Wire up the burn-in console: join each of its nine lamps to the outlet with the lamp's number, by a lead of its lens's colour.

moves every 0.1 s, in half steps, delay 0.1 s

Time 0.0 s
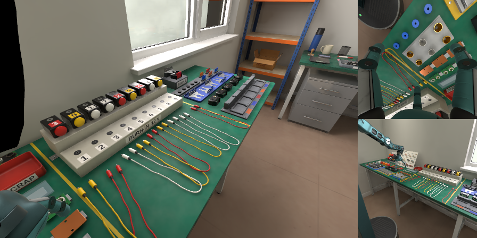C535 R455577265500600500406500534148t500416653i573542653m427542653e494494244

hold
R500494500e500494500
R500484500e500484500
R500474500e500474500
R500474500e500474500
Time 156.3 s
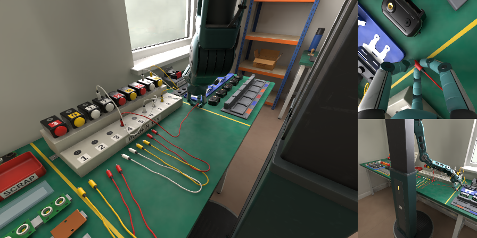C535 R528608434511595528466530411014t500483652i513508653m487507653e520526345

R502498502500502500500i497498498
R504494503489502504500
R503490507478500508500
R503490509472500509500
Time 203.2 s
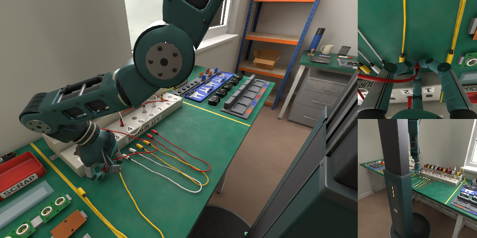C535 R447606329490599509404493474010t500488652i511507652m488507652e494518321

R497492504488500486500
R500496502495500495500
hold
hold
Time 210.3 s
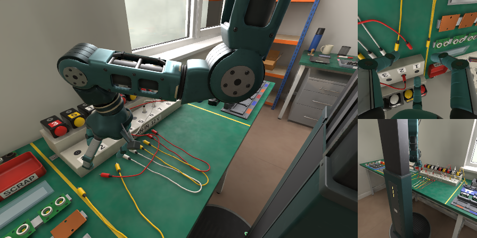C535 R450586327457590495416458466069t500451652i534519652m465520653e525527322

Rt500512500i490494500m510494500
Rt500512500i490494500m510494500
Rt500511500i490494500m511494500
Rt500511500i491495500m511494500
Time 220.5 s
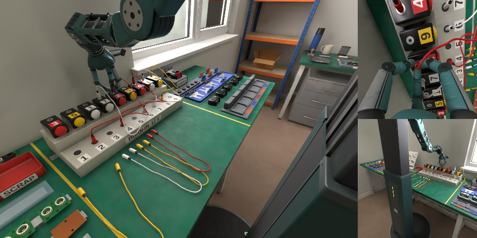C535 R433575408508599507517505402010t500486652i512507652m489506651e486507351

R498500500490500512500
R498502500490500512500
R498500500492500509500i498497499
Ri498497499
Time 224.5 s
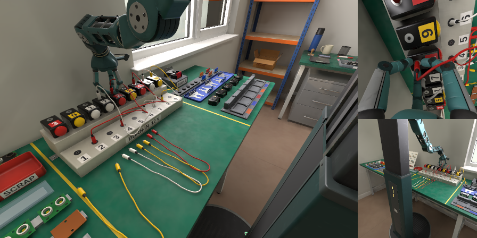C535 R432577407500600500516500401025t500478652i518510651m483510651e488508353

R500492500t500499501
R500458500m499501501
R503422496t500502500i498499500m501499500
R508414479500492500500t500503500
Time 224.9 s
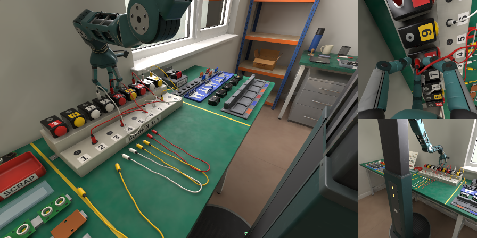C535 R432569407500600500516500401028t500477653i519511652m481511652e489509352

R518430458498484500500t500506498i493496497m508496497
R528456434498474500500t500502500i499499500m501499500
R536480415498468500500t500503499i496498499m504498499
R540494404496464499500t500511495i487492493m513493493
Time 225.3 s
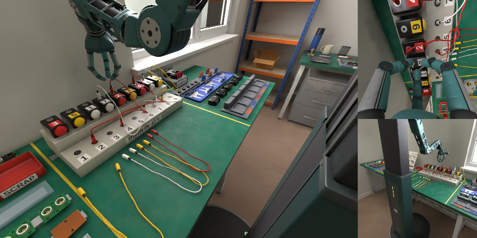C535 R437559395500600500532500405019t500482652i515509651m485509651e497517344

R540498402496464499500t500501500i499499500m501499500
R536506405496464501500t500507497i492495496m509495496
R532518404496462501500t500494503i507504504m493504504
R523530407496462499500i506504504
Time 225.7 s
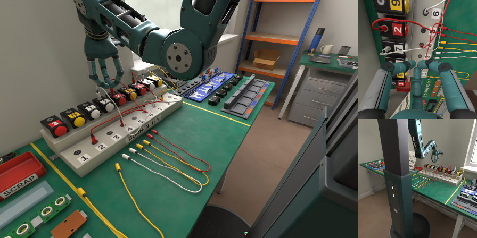C535 R445560375499600498556498417004t500488650i508505649m492505649e510524333

R519540408498464500500i507504504m493504504
R518546410498464502500
R518550412496464501500
R518562422496468501500
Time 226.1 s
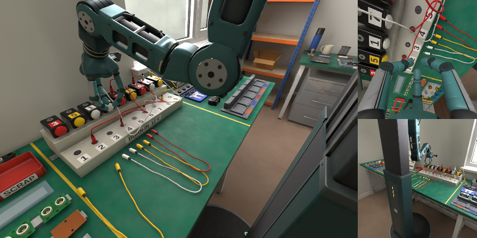C535 R448568359500600497573498432018t500482652i515509652m485509652e520526327

R519574438498472502500
R521588453498476502500
R517588464498480502500
R512558480498488502500
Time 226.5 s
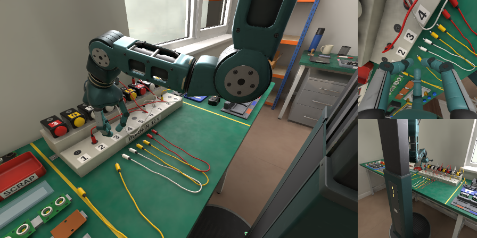C535 R453586346501600495586497449018t500482652i515509652m485509653e531527322

R503522492
hold
hold
B499500500
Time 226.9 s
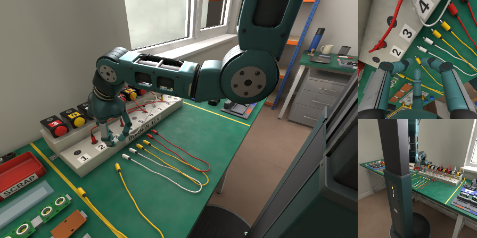C535 R453589345500600495587497450018t500482652i515509652m485509653e532527322

B493500500
B484500500
B481500500
B487500500
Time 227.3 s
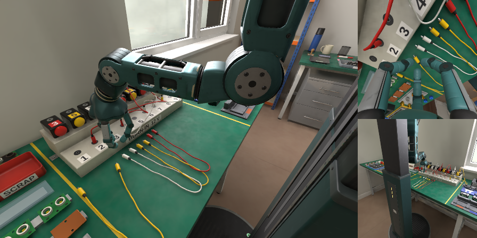C535 R457589342500600494587497450018t500482652i515509652m485509653e536527319

hold
hold
hold
hold
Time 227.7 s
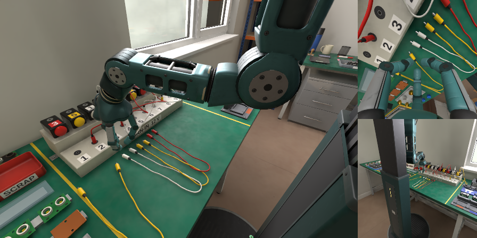C535 R458588341500600495587498450018t500482652i515509652m485509653e537527318

hold
hold
hold
hold
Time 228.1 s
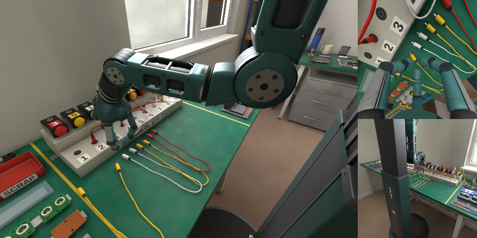C535 R458588341500600495587498450018t500482652i515509652m485509653e537527318

hold
R495546503
R495580503
R500566500
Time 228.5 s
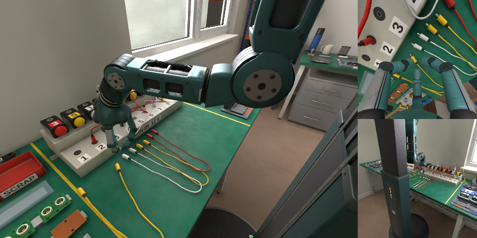C535 R458597342500600494587497450018t500482652i515509652m485509653e535527318

R500524500
hold
hold
R503508505506498509500
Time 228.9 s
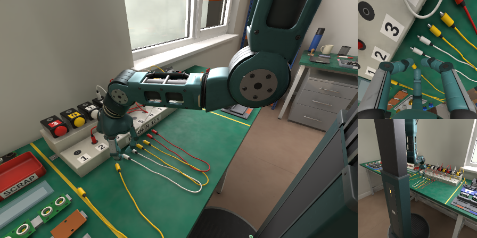C535 R458600342500600494587497450018t500482652i515509652m485509653e535527319

R506516509515498519500
R510520510518498522500
R508518510518500524500
R508518512518500524500
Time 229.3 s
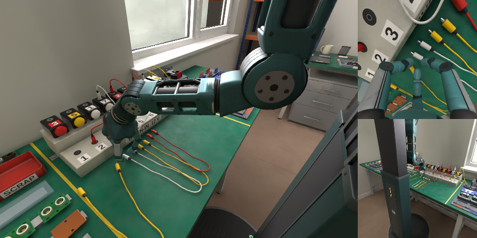C535 R459603344486599506586515452018t500482652i515509652m485509653e542527317

R508520510518498524500
R505518505
R502516500
R495512503
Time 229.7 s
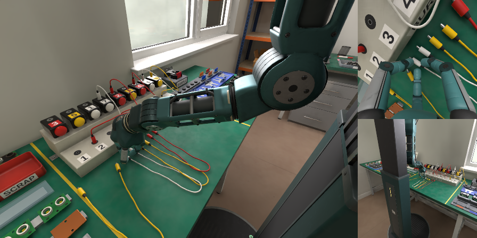C535 R460607345476596513585527454018t500482652i515509652m485509653e546527316

R493510503
R493506505
R493504505t500502501i498499500m503499500
R495502505500500500500t500499501i496498500m504497500
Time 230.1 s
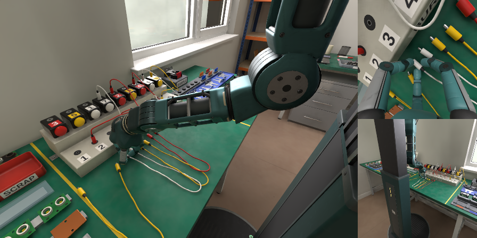C535 R458608346475596513585528454017t500483652i515509653m485508653e544527316

R495502503502500502500i496497500m505497500
R497504504503500505500t500501500i499499499m501499499
R498502502505500507500t500505498i497498497m503498497
R498500502i497498498m503498498
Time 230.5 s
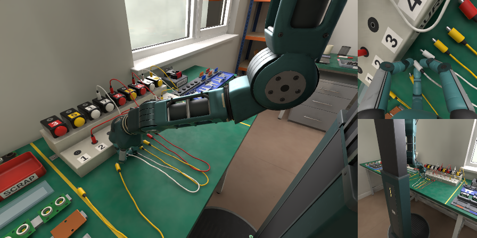C535 R457608347472595515584531455014t500484652i513507652m488507652e544527316

R498496502
R500494502496502491500i497498499
R502492500489502482500t500501500
R500490500486500475500m503498498
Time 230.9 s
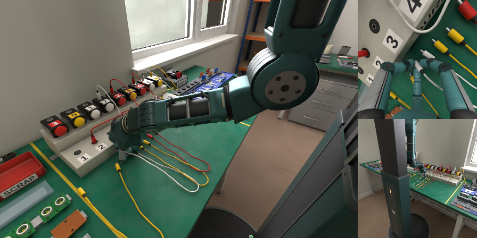C535 R457607347478597513585526453011t500486651i512507652m488507652e543527317

R498492500485498473500
R498492498485498473500
R498490498485500473500
R500492500489500480500
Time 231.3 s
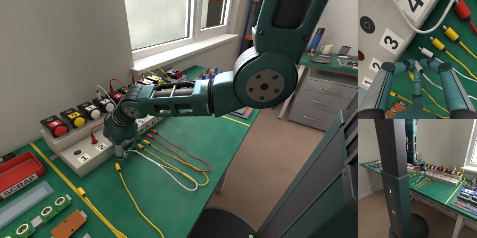C535 R458606346496600502588504452011t500486651i512507652m488507652e535527319

hold
hold
hold
hold
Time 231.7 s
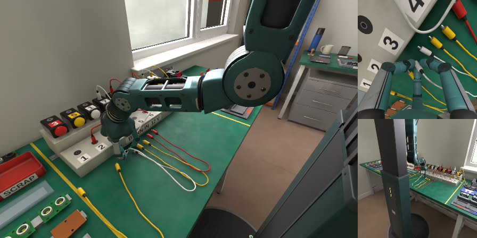C535 R458605346500600500588500452011t500486651i512507652m488507652e533527319

R486460487498502498500i496498498m504498499
R470424474495506493500t500501499m504498498
R442424461494508491500i495497498m505498498
R421450455492508488500
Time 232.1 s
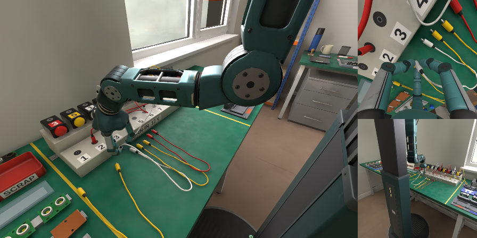C535 R454596343503600498587497450011t500486651i512507652m488507652e532527319

R402470458492506488500
R395482473494506489500
R394494501496506491500
R404504527495504493500
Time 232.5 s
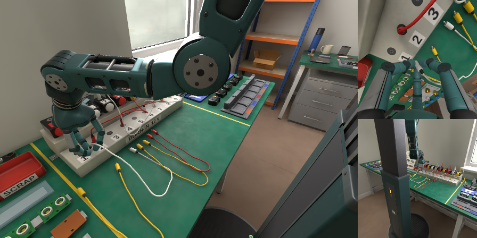C535 R435590335511599493584487447011t500486651i512507652m488507652e512523321

R440514530
R479518514
R504516503
hold
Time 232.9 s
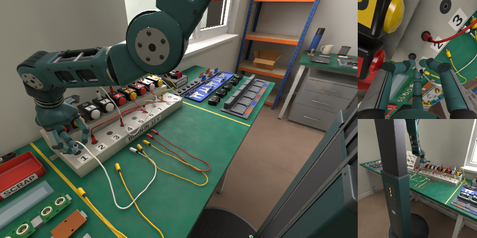C535 R424593340513599491583484446010t500486651i512507652m488507652e494515325

Rt500501500
R500502500i495498497
hold
hold
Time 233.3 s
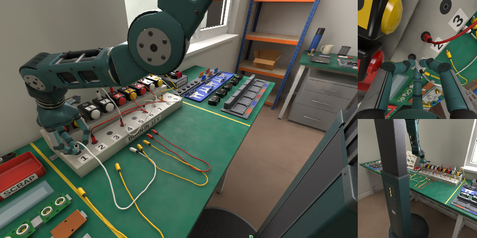C535 R424593340513599491583485446010t500486651i512507652m488507652e494515325

hold
hold
R500506502502502502500
R498510502503502507500
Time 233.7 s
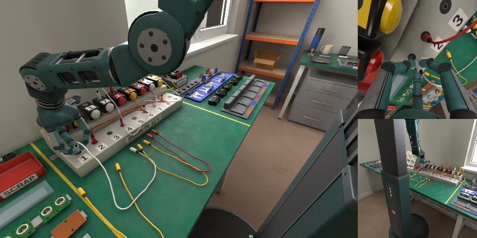C535 R424593340512599491583485446010t500486651i512507652m488507652e494515325

R498512502
R497508504502500502500
R495504505502500502500i495498498
R493502507502500502500i495498498m505498497
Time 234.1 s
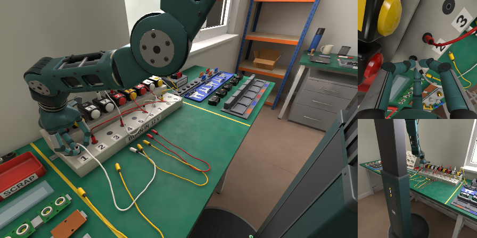C535 R424595340509599493583489445010t500487651i512507651m488507652e495516325

R490500508503500505500
R490500508507500507500
R488500508508500512500
R488498508510500514500t500498501i494498498m505498498
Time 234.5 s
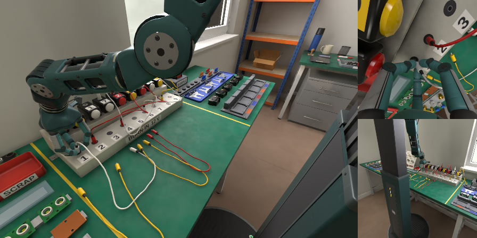C535 R423595341504600497583495445009t500489651i512507652m489507651e498517324

Rt500497501i494498498m505499499
Ri494498497m505499498
Ri494498497m506498497
Ri494499497m507498497
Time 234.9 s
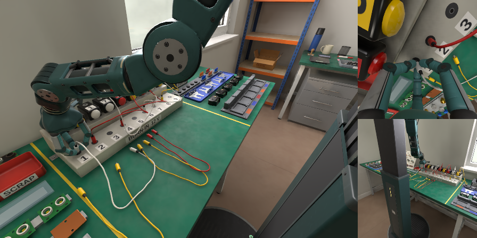C535 R423595341500600500583500445009t500488651i512507652m488507652e500518323

Ri494499497m506499497
R489498506i494499498m506499498
R486498508500500500500i494499498m506499498
R484498509i494499498m506499498
R482498509i493499497m506499498
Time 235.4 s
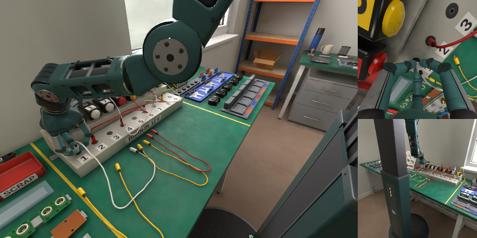C535 R423595341500600500583500445009t500489651i512507652m488507652e500518323

R482498509i493499497m506499498
Rt500496501i493499497m507499498
R482498509i494499497m507499497
Ri494499497m506500497
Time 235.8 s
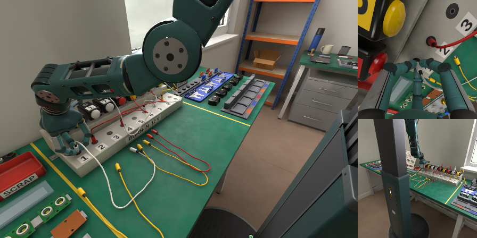C535 R423595341499600501583501445008t500489651i512507652m488507652e499518323

Rt500499500i496498498
R480498511
R478498510
R475500512
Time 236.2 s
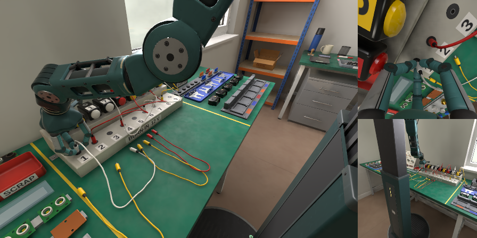C535 R422595341499600501583502445008t500491651i512507652m488507651e499518323

R475500512
hold
hold
R474500511
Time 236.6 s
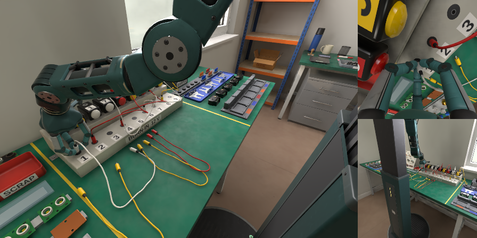C535 R422595342498600502583502444008t500492651i512507652m488507652e499518323

R471500513
R471500513
R469500515
hold
